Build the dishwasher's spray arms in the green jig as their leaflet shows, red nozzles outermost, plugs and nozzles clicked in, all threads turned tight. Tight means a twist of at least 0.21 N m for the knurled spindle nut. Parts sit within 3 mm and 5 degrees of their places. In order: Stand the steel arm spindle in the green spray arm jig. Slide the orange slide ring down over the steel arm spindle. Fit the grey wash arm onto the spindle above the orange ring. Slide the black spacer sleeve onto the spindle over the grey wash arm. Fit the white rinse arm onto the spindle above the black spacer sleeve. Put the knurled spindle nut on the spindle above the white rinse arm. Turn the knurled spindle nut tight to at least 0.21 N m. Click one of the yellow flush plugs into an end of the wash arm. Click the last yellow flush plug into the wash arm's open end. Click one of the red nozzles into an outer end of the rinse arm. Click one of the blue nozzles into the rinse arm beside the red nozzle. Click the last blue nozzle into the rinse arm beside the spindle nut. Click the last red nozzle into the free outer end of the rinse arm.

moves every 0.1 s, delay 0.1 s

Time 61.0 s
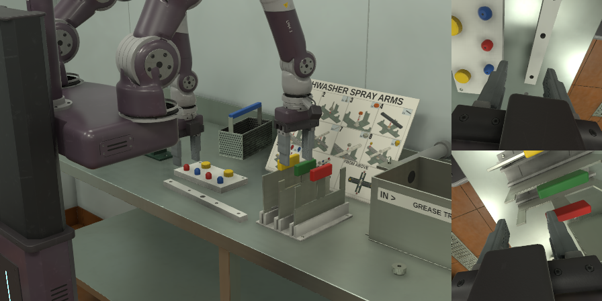C519 R540632619499600501584501554055e508514604 L469657692500600500423500436053e454531682

R535512464499491499500
R534518464500492498500
R533522464500492498500
R532524465499491499500
R531524466499491499500
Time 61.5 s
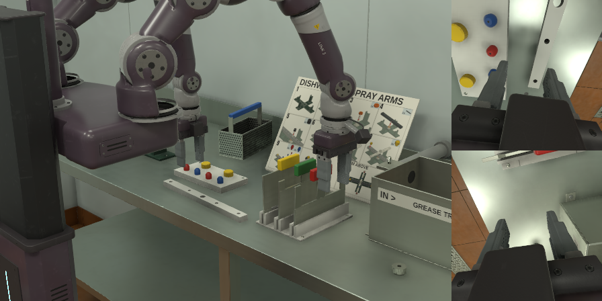C519 R559641599499600501574500568055e522524592 L471657692500600500423500437053e455533682

R531525466499492498500
R531525465499492498500
R531525465500492499500
R530525466500492499500
R529524468499492498500
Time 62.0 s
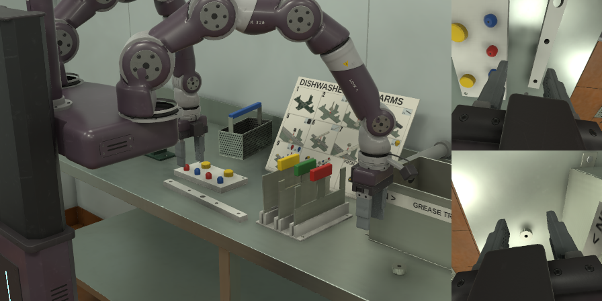C519 R575654582499600501563500578055e533542580 L471657692500600500423500437053e455533682

R526521471499493498500
R519516477500494498500
R513510484500496498500
R506504492
R501501498
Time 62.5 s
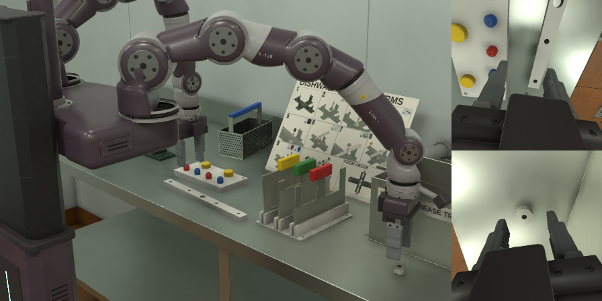C519 R587665568499600501553500585055e537560571 L471657692500600500423500437053e455533682

hold
hold
hold
hold
R498498501 L499499501
hold
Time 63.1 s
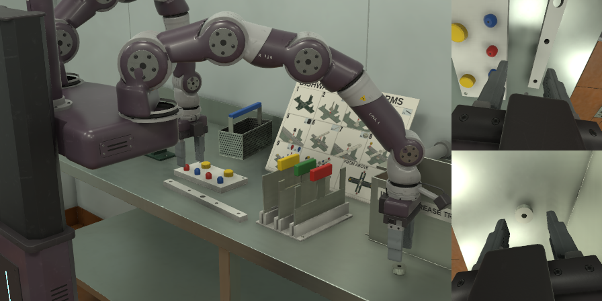C519 R588665567500600500553499585055e537561571 L471657692500600500423500437053e455533682

L498500501
hold
Le510497504
hold
R498502499
R498509497
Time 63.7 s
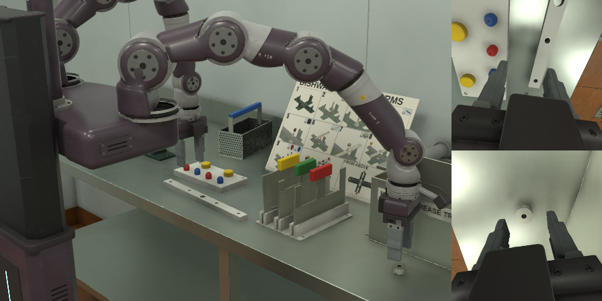C519 R588665568500600500553499585055e537560571 L471657692500600500423500437053e455533682

R498515496499500501500
R499517497
R499516499
R499512499
R499507500
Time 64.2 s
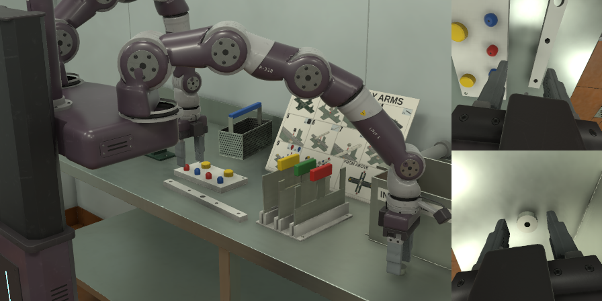C519 R587673566499600500553501585055e537569571 L471657692500600500423500437053e455533682

hold
hold
hold
R499499500500500499460
R499499500500500499460
